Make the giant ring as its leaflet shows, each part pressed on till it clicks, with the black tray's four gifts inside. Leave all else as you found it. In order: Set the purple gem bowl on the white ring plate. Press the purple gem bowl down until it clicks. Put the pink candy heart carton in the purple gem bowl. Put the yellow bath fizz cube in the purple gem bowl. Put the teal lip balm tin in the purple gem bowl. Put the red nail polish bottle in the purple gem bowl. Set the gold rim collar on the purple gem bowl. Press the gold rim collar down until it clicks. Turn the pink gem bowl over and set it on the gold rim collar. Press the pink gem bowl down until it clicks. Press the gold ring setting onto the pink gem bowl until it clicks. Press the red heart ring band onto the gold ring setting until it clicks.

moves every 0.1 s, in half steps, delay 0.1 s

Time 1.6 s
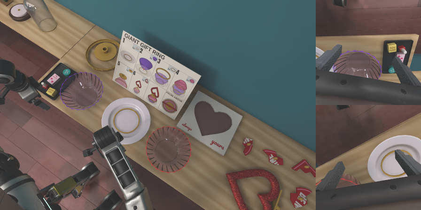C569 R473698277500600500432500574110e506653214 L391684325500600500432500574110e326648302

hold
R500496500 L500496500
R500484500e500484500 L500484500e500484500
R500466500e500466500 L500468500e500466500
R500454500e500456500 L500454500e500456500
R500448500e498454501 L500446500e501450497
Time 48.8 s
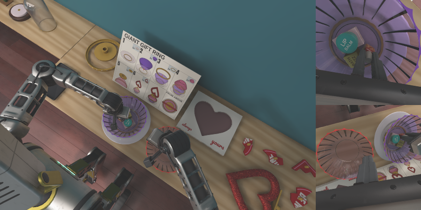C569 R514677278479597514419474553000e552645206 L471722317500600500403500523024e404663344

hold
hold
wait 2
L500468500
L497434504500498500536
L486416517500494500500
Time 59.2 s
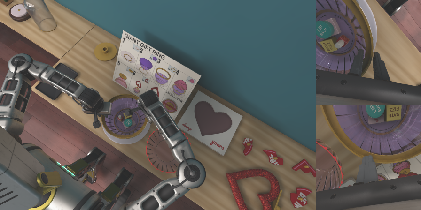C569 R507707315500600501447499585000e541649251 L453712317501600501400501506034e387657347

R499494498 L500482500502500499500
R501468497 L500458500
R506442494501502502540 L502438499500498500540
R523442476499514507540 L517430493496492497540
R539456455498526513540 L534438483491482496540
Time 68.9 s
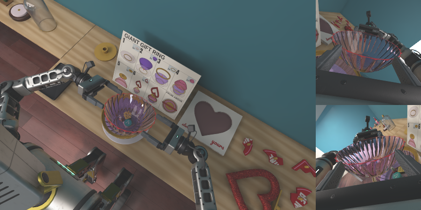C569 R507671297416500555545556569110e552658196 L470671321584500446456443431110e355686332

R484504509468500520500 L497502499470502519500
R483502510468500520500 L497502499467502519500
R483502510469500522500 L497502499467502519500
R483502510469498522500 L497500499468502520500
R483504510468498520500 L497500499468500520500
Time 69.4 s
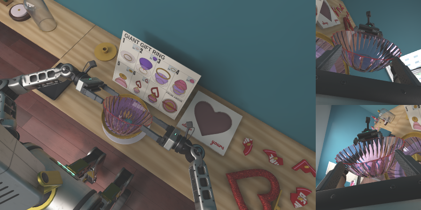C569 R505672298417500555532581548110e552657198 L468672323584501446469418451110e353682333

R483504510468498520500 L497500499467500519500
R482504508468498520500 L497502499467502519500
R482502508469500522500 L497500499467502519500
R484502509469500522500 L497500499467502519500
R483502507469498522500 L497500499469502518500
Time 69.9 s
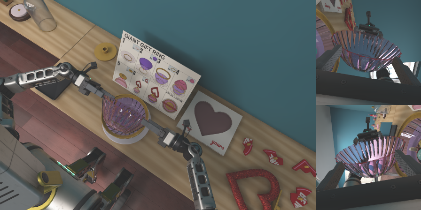C569 R503673300417500556515596522110e552656199 L465673324584501446486403478110e350679333

R482504508469498522500e503490517 L497502499467502519500e503502501
R483504507469498522500 L497502499467502519500e497492502
R483506507469498522500 L499504498467500519500
R485508506469498522500 L500506500467500519500
R485510506469498522500 L501510497467502519500
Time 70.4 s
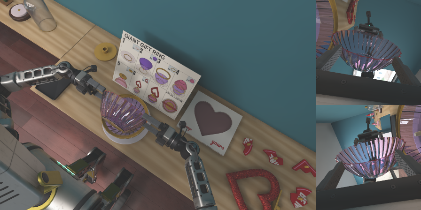C569 R501674301417500555495600493110e553654202 L463674325584501446506400507110e348676333

R486510508469498522500 L502510499469502518500
R486510508469498522500 L502510499467500519500
R485510506469498522500 L502510499467500519500
R485510506469498522500 L501510497467500519500
R485512506470500524500 L501512497467500519500
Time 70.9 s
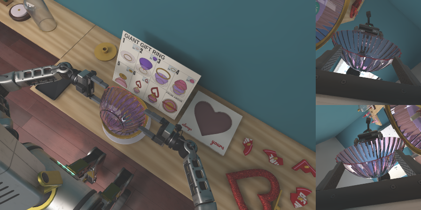C569 R500677302416501555477591464110e553654204 L462677327584501446524410535110e348674332

R485512506470500524500 L500510500467502519500
R485510506470498524500e502494520 L502510499467502519500e506502503
R486510508471498521500 L502512499469500518500e501498502
R488516507469500522500 L503518498469498518500
R491524505469502522500 L506524494468500520500
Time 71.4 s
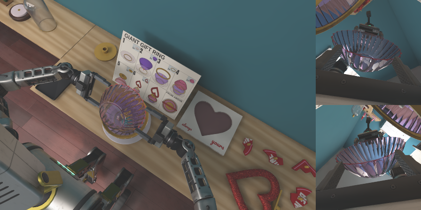C569 R498681304416501555462571440110e553653208 L460681328584501445539429559110e347673333

R493528504469500522500 L508528493468500520500
R493528504469500522500 L508530493468500520500
R490528503469502522500 L506530494468500520500
R491528505469502522500 L506528494468500520500
R493530504468502520500 L508530493468498520500
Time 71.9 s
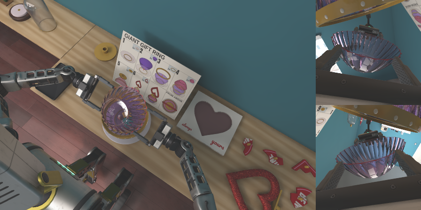C569 R498689304417502555451542424110e553654211 L460689328584502446550458576110e348674333

R493532504468502520500 L508534493469498522500
R493534504468502520500 L509538495469498522500
R494536506470502519500 L509536495471498521500
R491530505474502515500 L508530493476500518500
R491522505479502512500 L506522494480500513500
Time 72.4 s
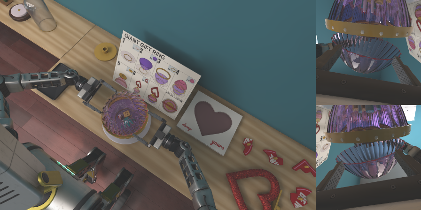C569 R498698304416505554446509416110e553655215 L461698328584505446555492583110e350676334

R493512504489502509500 L508512493488500507500
L508506493
hold
hold
R493504504 L506506494
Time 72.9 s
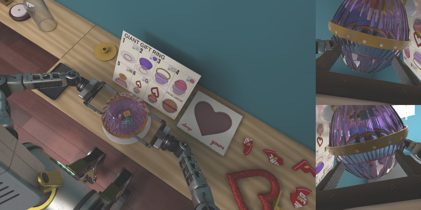C569 R498700304416505554446500416110e553656216 L461700328583506445555500584110e350676334

R493510504 L507512492
R493514504 L507514492
R493512504 L506512494
R493506504 L506508494
R495504503 L504506495
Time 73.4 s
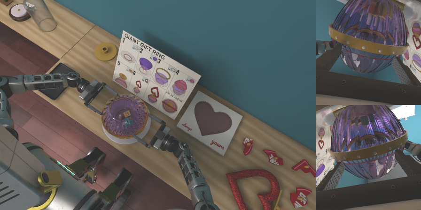C569 R498704304416505554446500416110e553657217 L461703328583506445555500584110e351677334

R497502502
R498500501 L503500496
R500498500 L501500497
hold
L500500500
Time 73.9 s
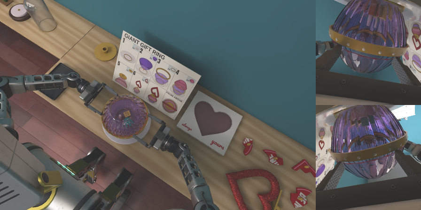C569 R498704303416505554446500416110e553658216 L461704328584505445555500584110e351678333

R500500500
R502500499 L498500501
hold
R502500499
R502500499 L498500501
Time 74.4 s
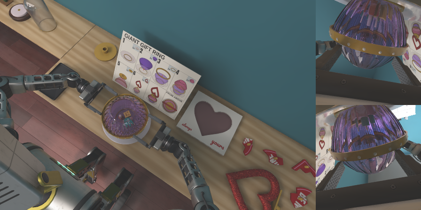C569 R499704303416505555445500416110e553658216 L460704328584505445555500584110e351678333

hold
hold
hold
R512490493493500492500e502488476 L489490509506500510500
R524478486488500482460e505474460 L477478517512500518465
R529466482485498474460e500456459 L468470525519500522500
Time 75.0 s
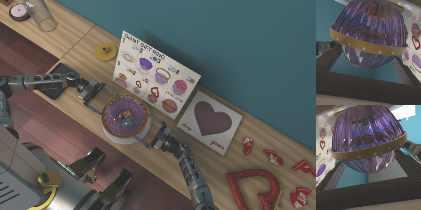C569 R501702302417510554445500416110e553655212 L458702330583511445555500584110e348673333

R523462483485494469460e498450471 L465474531524504526500
R510458490492484465460e497452486 L462480542532512524500
R500454496499472462460e497462506 L462486551540518519500
R491452500503468460463e495460524 L464490554545522514500
R489452501504468459500e491446528 L465492556545522514500
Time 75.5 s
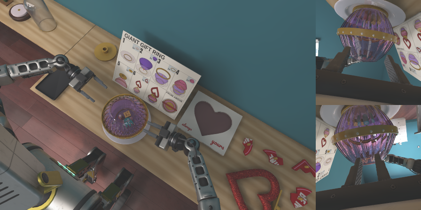C569 R504691299418541541460510409012e552643210 L448697340573543446563488576075e347663335

R489454504504466459500e486440537 L464492559545522514500
R487456505503466460500 L465494561545524516500
R482464508503468460500 L472496564545524516500
R479470512503468460500 L475500566545522514500
R475478516503468460500 L480504566545522514500
